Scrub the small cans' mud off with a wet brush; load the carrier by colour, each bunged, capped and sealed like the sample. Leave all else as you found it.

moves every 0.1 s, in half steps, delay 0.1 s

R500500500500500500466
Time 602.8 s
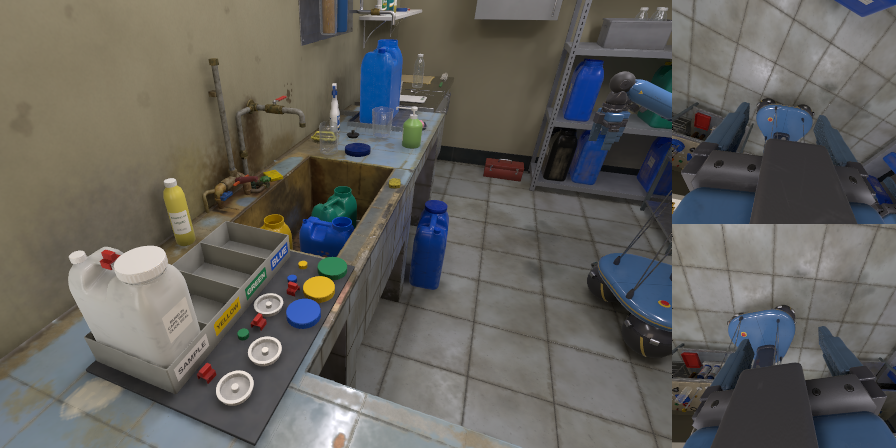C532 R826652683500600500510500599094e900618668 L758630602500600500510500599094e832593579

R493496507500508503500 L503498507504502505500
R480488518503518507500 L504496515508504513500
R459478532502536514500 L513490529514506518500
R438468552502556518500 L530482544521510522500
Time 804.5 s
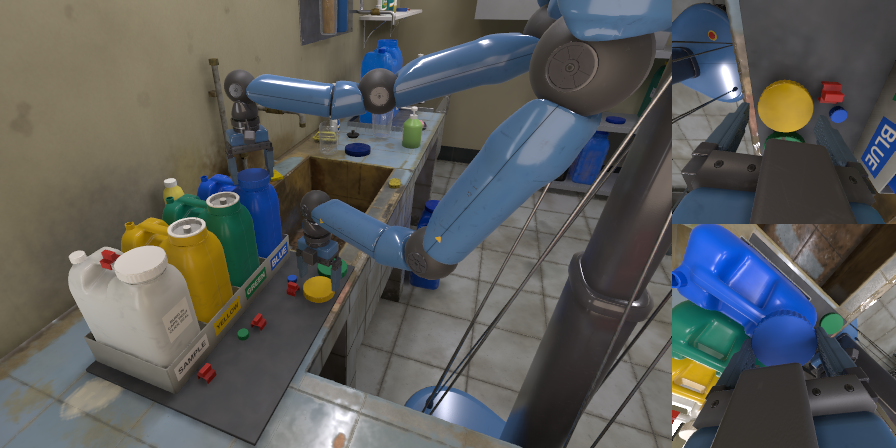C532 R446603473499600500593501536085e519548462 L489664441499600500415500553094e539600380

R492538504500612490500
R493538503500612490500
R494538501500612490500
R497538500500612490500
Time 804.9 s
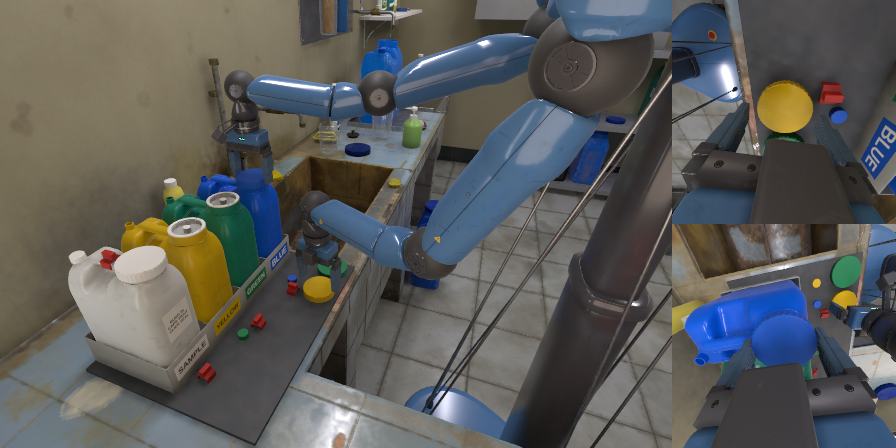C532 R446603473500600500589500454085e519549462 L489665441500600500415500553094e539600380

R498538499501610491500
R506548499503598490500
R514564498503580485500
R511554495502548487500
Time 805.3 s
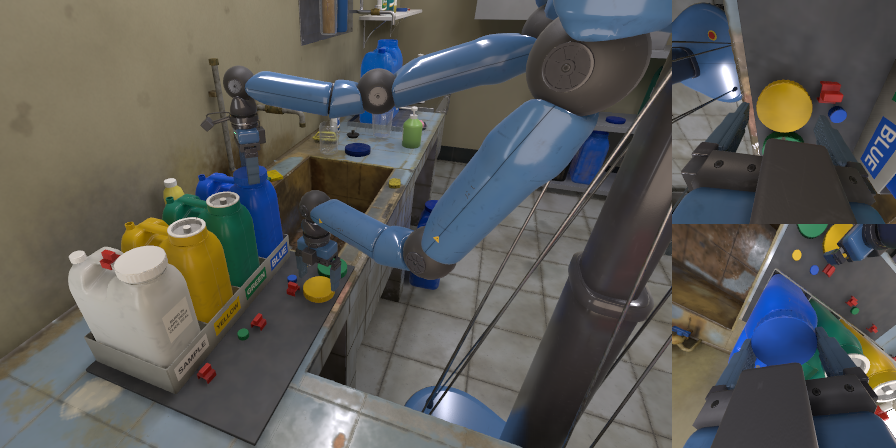C532 R446603474499600499531499405085e519548462 L489664441500600500415500553094e539600380

R493536500500516490510
R485530504499502492500
hold
hold
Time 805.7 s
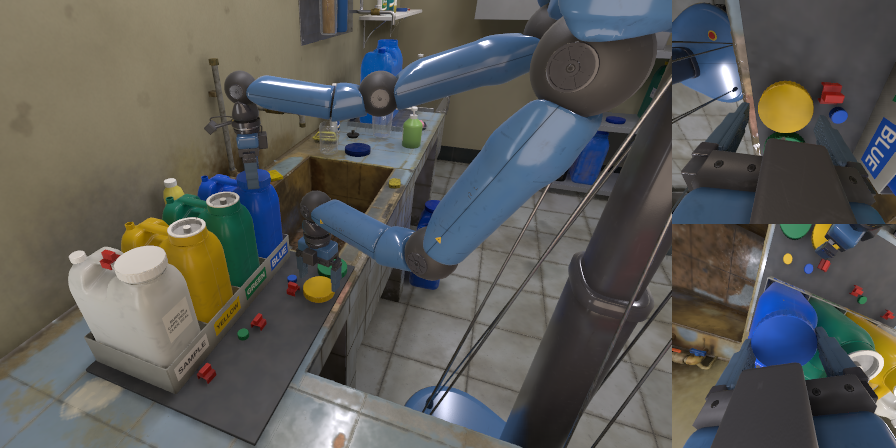C532 R446604473500600500518500402085e519549461 L489665441500600500415500553094e539600380

hold
hold
hold
hold
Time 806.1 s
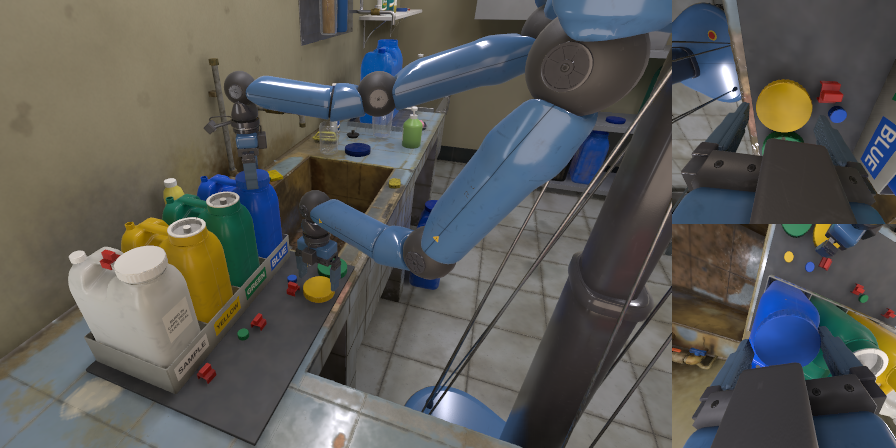C532 R446604474499600500518500402094e519549462 L489665442500600500415500553094e539600380

hold
hold
hold
hold
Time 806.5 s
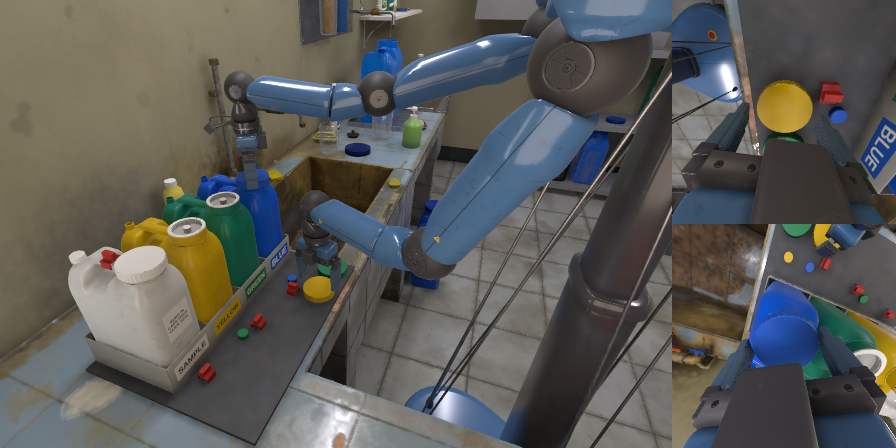C532 R446604473500600500518500402094e519549461 L488665441500600500415500553094e539600380

hold
R496524499
R496524499 L498502499
hold
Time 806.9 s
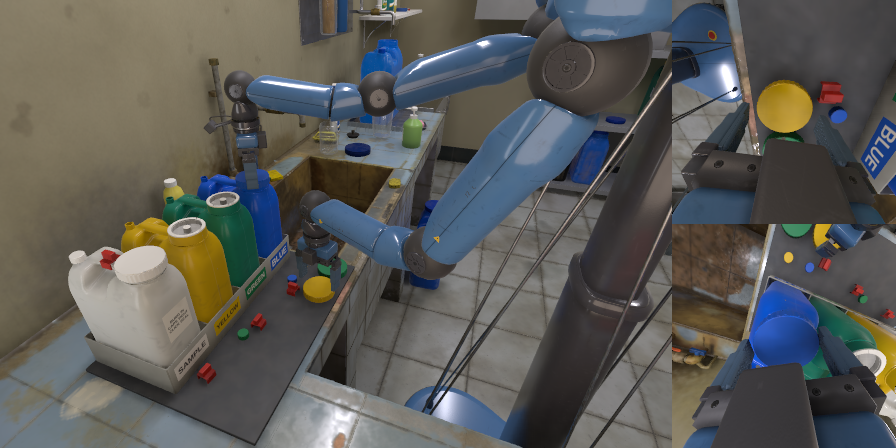C532 R446603473500600500518500402094e519549462 L489665441500600500415500553094e539600380

hold
hold
R492528497499468492500
R490530493499434492500
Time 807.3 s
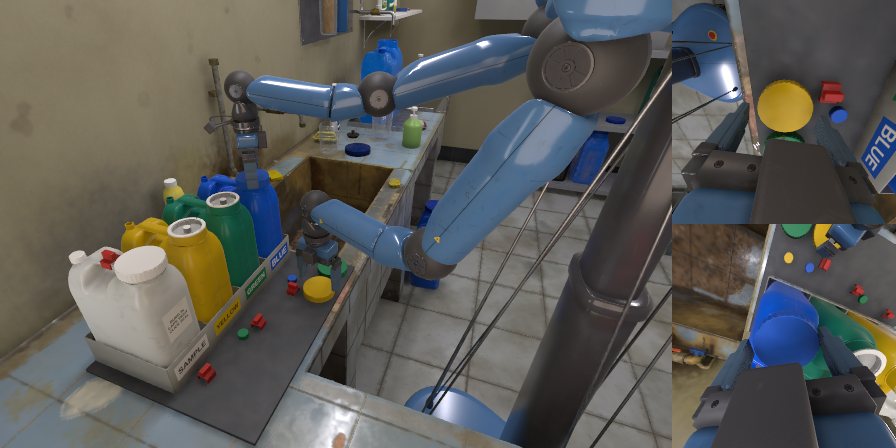C532 R446604473500600500521500402094e519549462 L489664441500600500415500553094e539600380

R492530494497412493500
R494532498496398492500
R496532499497392490500
R493528500499390492500
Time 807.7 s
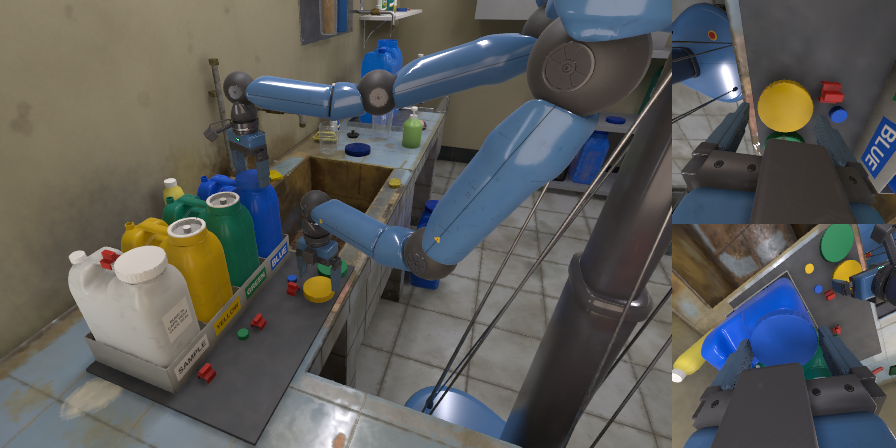C532 R445604473500600499579500439094e519548461 L489664441500600500415500553094e539600380

R496530499499390492500
R497532498499392492500
R497532498497392490500
R496530499496392492500
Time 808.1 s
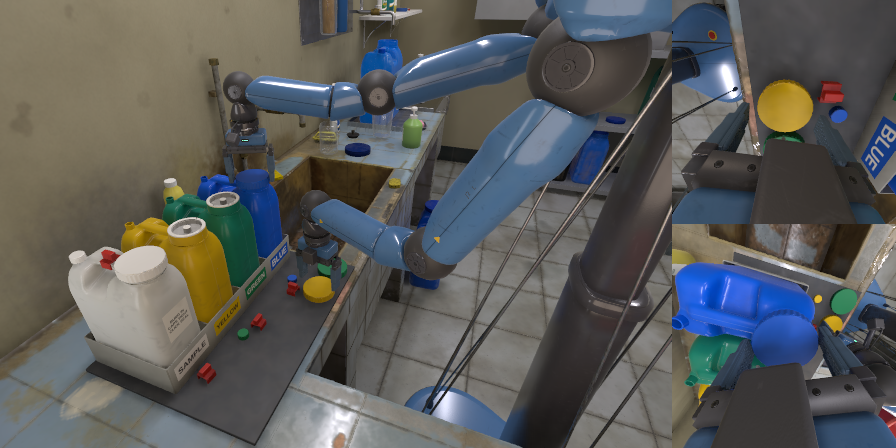C532 R446604473500600500598500518094e519548461 L489664441500600500415500553094e539600380

R494528501497390493500
R496530499499390492500
R494528498499392492500
R493528500497392493500
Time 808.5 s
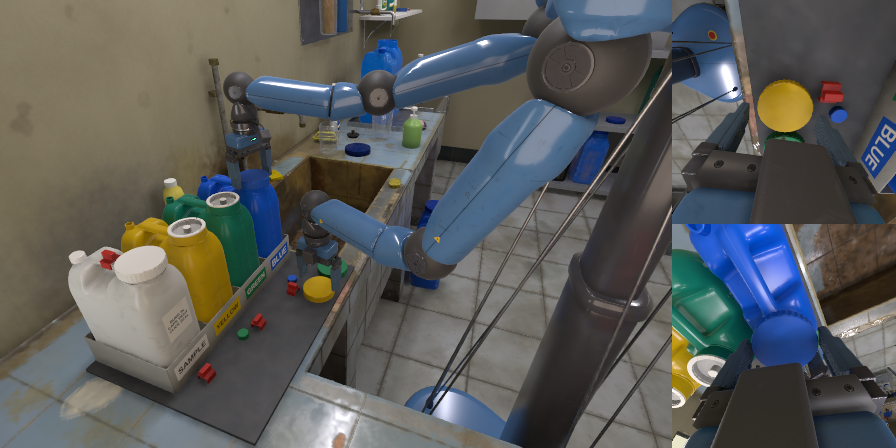C532 R446604473500600500553500585094e519548461 L489664441500600500415500553094e539600380

R494530498497390493500
R496530499499390492500
R496528499499392492500
R496528499499392492500
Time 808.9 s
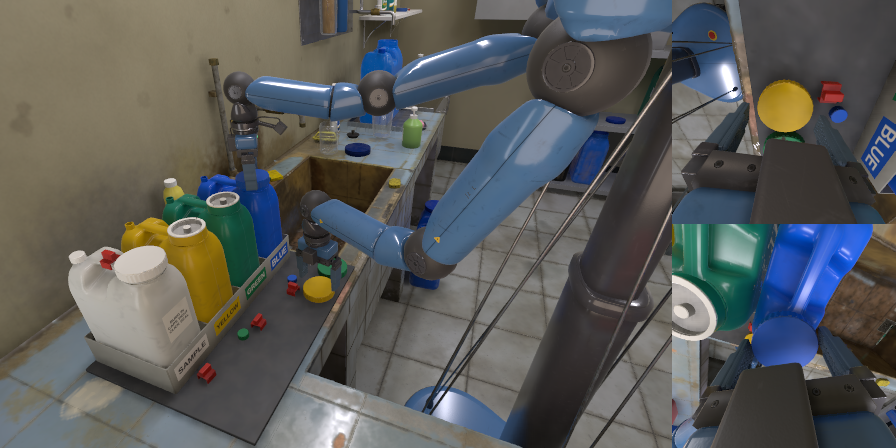C532 R445604473499600500473500596094e519548461 L489664441500600500415500553094e539600380

R496530499499392492500
R496530499497390490500
R494528498497390490500
R493530500497394493500
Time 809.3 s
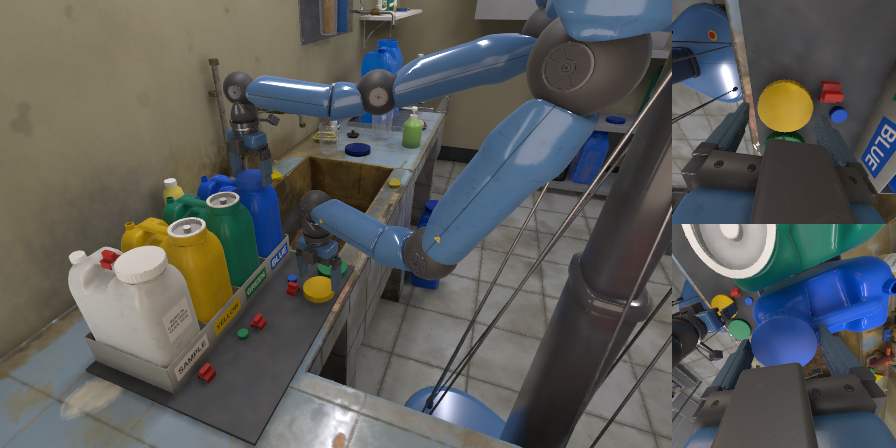C532 R445604473500600500410500545094e519548461 L489664441500600500415500553094e539600380

R496532499499406492500
R497534500499422492500
R496530499499454492500
R496532499500486490460
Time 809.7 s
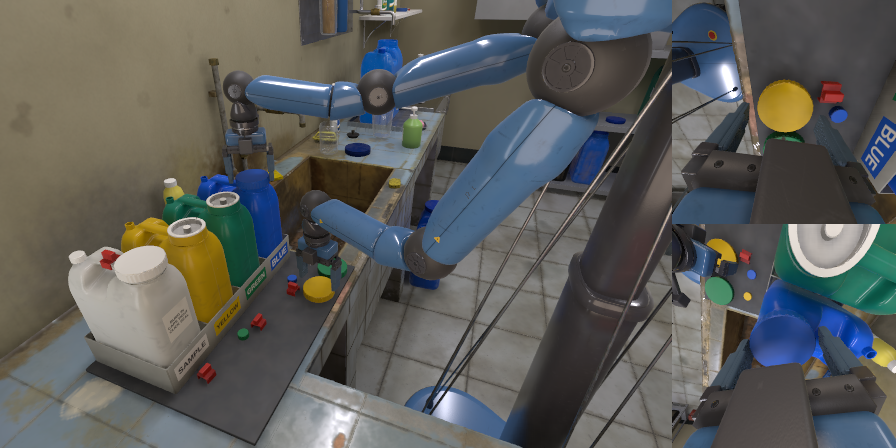C532 R445604473499600500402499481094e519548461 L489664441500600500415500553094e539600380

R496530499500498490460
R496530499499500492460
R497532498499502492460
R497532498500502490490
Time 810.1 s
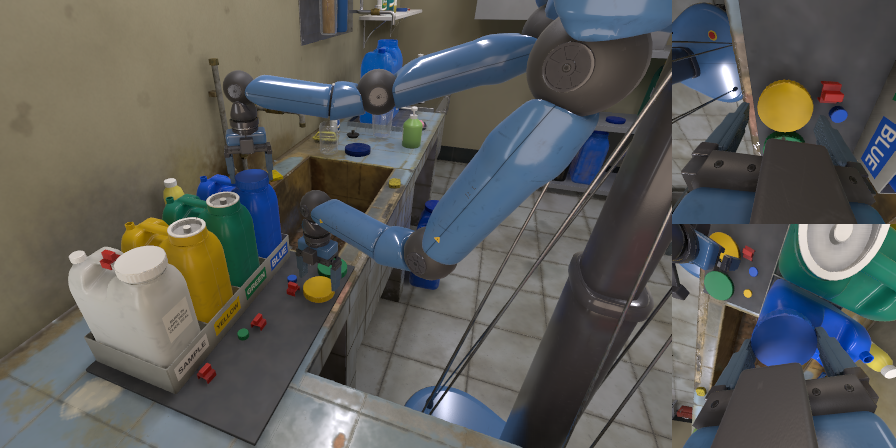C532 R445604473499600500402499478085e519548461 L489664441500600500415500553094e539600380

R497532498500500490490
R498534499499500492490
hold
hold
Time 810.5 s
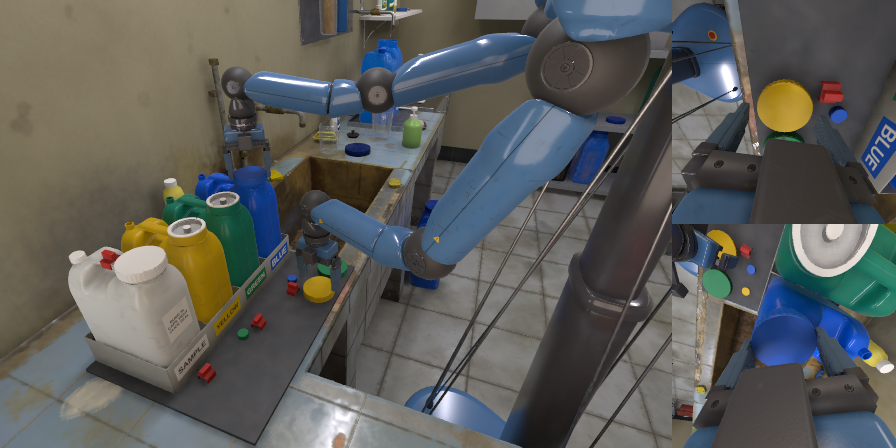C532 R444600473498600501402498479085e519547461 L489664442500600500415500553094e539600380

hold
hold
hold
hold
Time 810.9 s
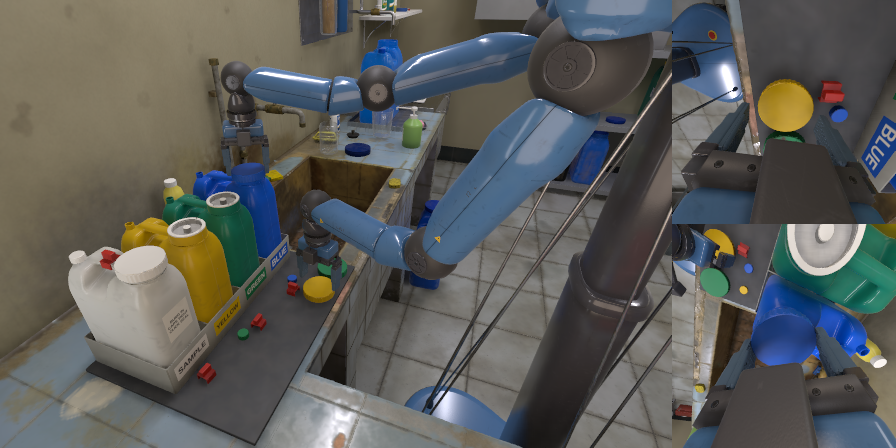C532 R444601473497600501402498479085e518546461 L489664441500600500415500553094e539600380

hold
hold
hold
hold
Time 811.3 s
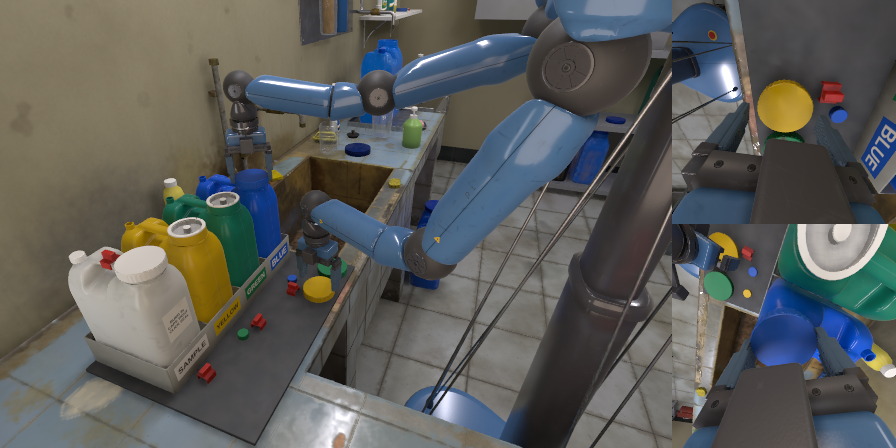C532 R445602473499600500402499479085e519548461 L489665441500600500415500553094e539600380

R510562493497532488500
R523594489494568484500
R517582493494590484500
R494530501500602490500
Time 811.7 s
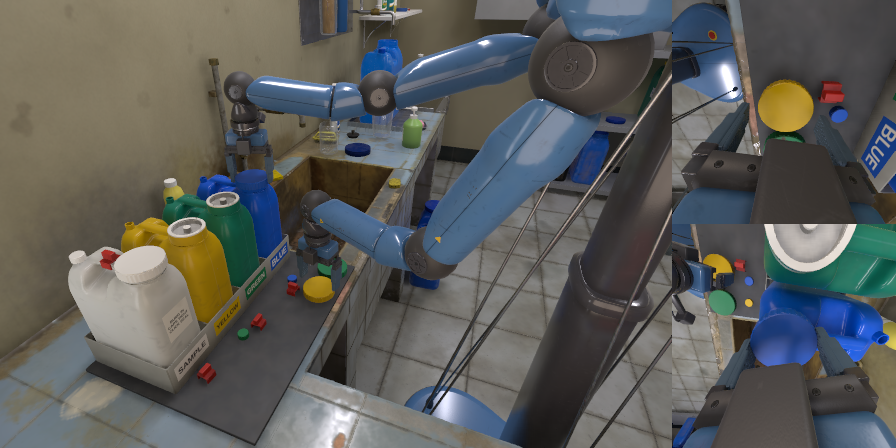C532 R446604473499600500401499512085e519548461 L489664441500600500415500553094e539600380

R488530499500610490500
R488530499500612490500
R487530498500610490500
R487530498498610489500
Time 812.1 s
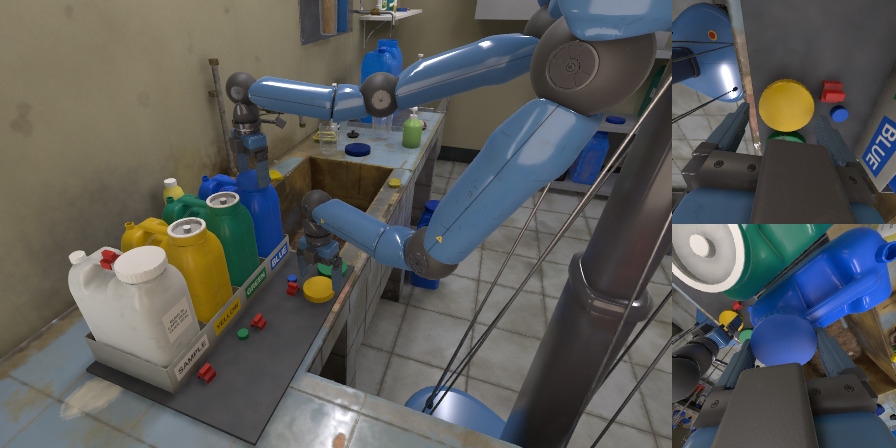C532 R446604473499600501441499581085e520549461 L489664441499600500415500553094e539600380

R487530498497610490500
R486530499499610492500
R486530499499610492500
R486530499497610493500
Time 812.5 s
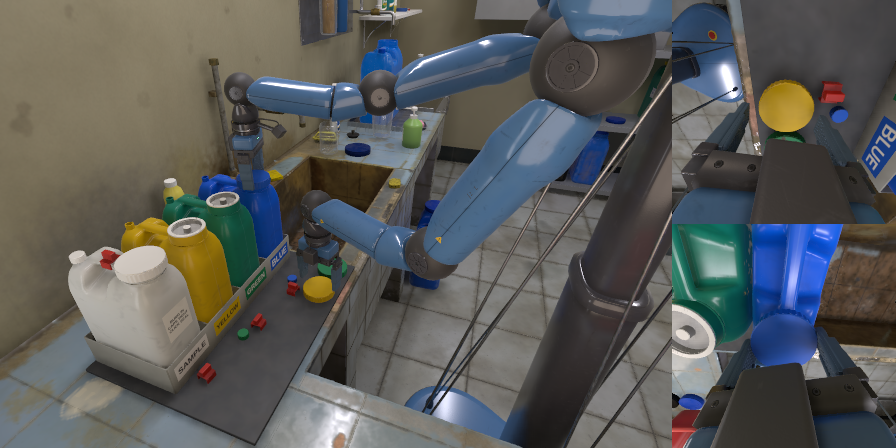C532 R447604472500600501520499598085e519548461 L489664441500600500415500553094e539600380

R486530499497610493500
R489530502500610493500
R501542496497610490500
R511560488494610488500
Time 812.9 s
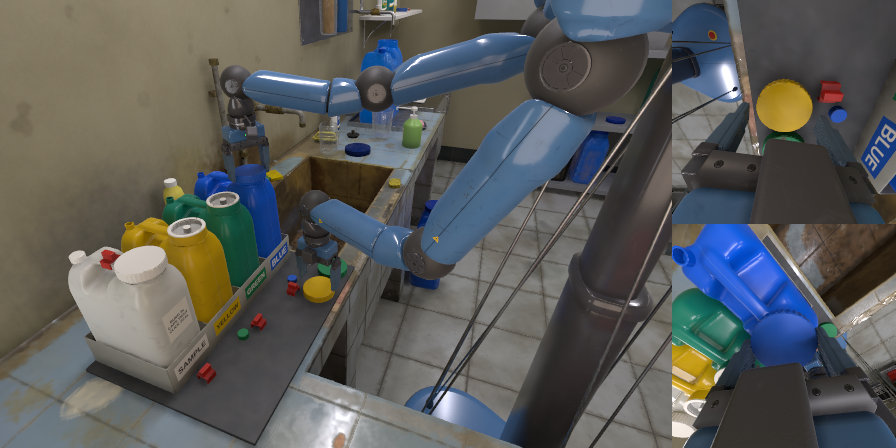C532 R443600474498600503586500551085e518546461 L489665442500600500415500553094e539600380

R515574489492610487500
R513574489494610488500
R510574493494610488500
R514582498496608485500
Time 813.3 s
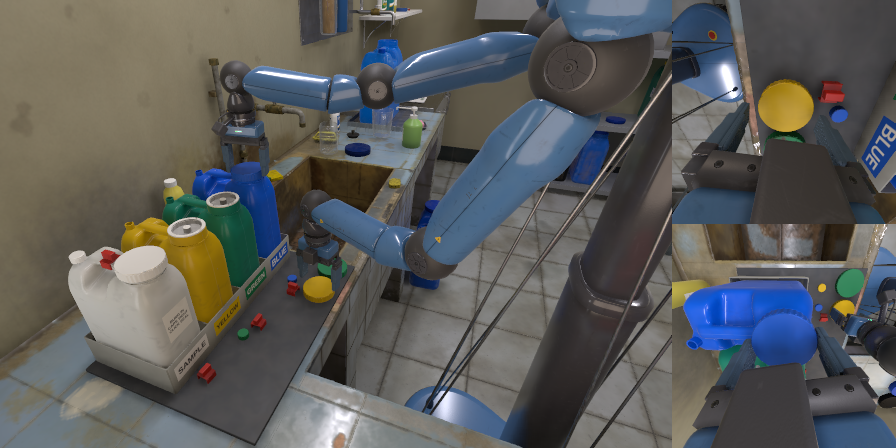C532 R443598473496600501596504472086e518545461 L489664441500600500415500553094e539600380

R517586500497598483500
R517576497499582484500
R500540500500558490490
R496532502500528490490
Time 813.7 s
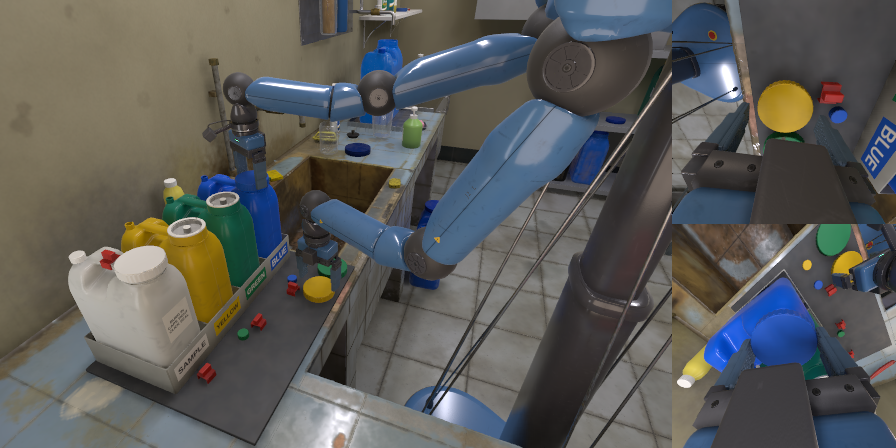C532 R445604472499600500563501422087e519548461 L489664441500600500415500553094e539600380

R496532502500512490490
hold
hold
hold
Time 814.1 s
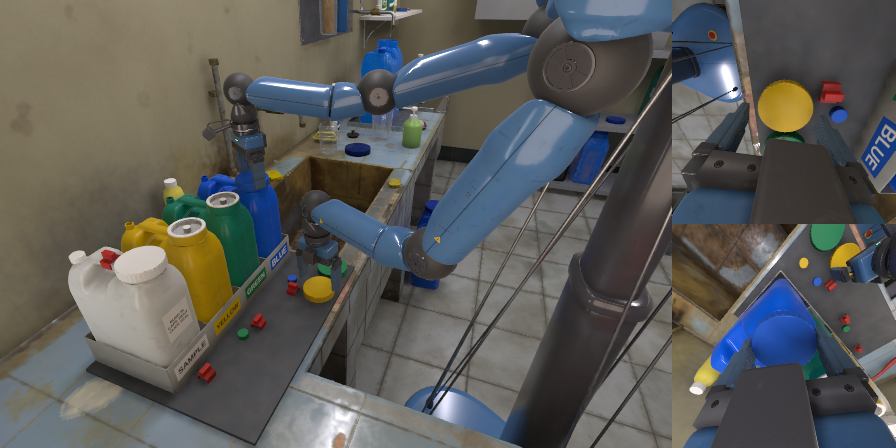C532 R445604472499600500557500418085e519548461 L489664441500600500415500553094e539600380

hold
hold
R494530501499514492500
R494530501499526492500
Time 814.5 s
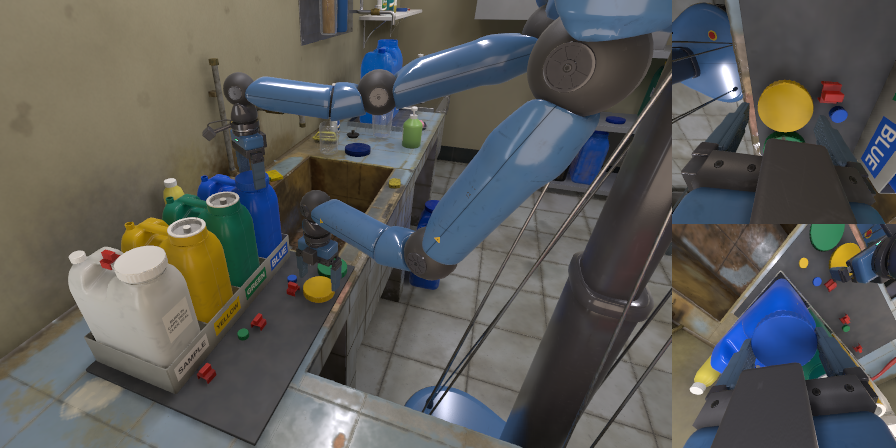C532 R446604472500600500557500418085e519548461 L489664441500600500415500553094e539600380

R493530500499534492500
R493530500500540490500
R493530500500532490500
hold
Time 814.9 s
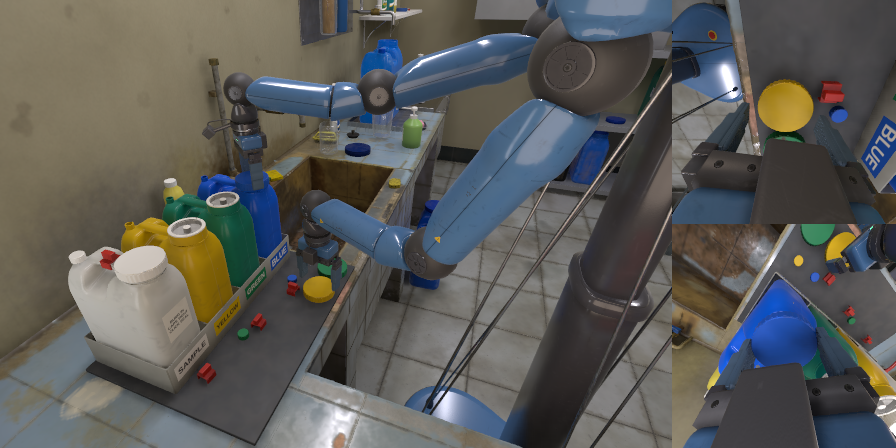C532 R446605472500600500544500410087e519548461 L489664441500600500415500553094e539600380

hold
hold
R496530502499510492510
hold
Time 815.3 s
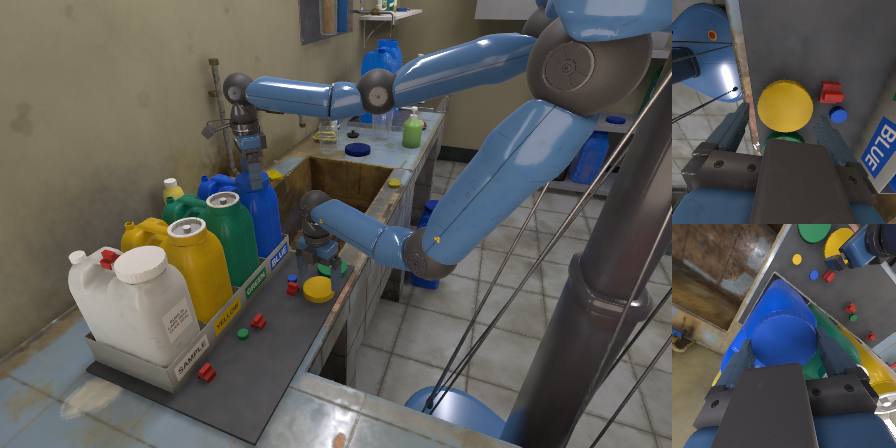C532 R445605472500600500542500409086e519547461 L489664441500600500415500553094e539600380

hold
hold
hold
hold
